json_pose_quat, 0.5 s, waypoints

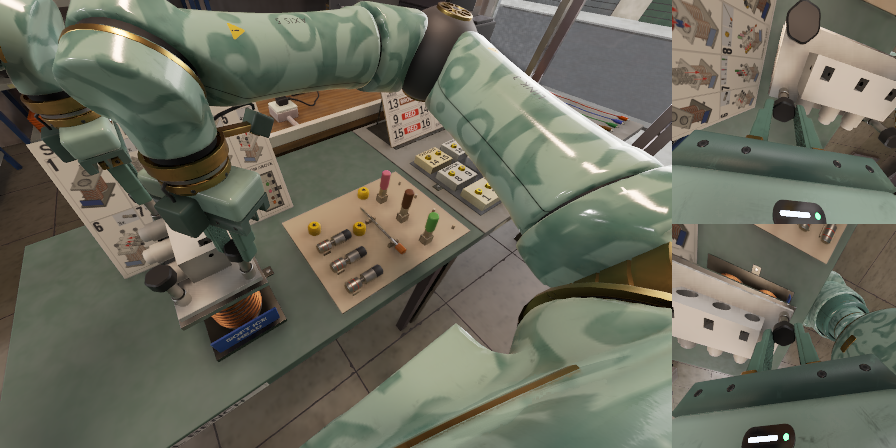R 384 -38 244, 0 0 -100, -81 -59 0, 29. L 574 54 244, 0 -1 -100, -100 -7 1, 29. Base. Camera 150 -42 519, 54 -35 -76, -54 -84 0
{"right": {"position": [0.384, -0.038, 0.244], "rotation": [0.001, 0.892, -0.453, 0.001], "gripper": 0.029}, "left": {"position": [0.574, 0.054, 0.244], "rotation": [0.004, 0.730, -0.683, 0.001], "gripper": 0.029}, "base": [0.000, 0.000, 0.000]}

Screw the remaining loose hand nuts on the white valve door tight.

{"right": {"position": [0.384, -0.037, 0.246], "rotation": [0.000, 0.720, -0.694, -0.003], "gripper": 0.020}, "left": {"position": [0.575, 0.056, 0.245], "rotation": [0.000, 0.494, -0.869, 0.003], "gripper": 0.021}}
